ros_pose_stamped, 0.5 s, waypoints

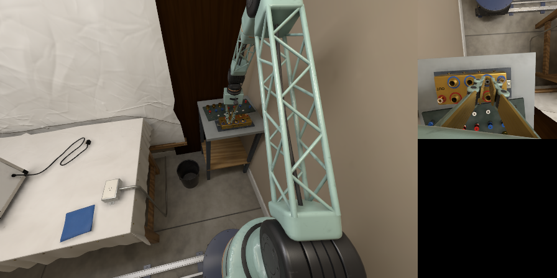R 847 -131 85, 0 0 -100, 20 98 0, 14. Camera 55 194 859, 63 -13 -77, -20 -98 0
pose: {position: {x: 0.8469, y: -0.1312, z: 0.0846}, orientation: {x: -0.101, y: -0.995, z: -0.001, w: 0.002}}
gripper: {position: 0.0143}

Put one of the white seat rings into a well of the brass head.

pose: {position: {x: 0.8470, y: -0.1314, z: 0.0844}, orientation: {x: -0.102, y: -0.995, z: -0.001, w: 0.001}}
gripper: {position: 0.0266}
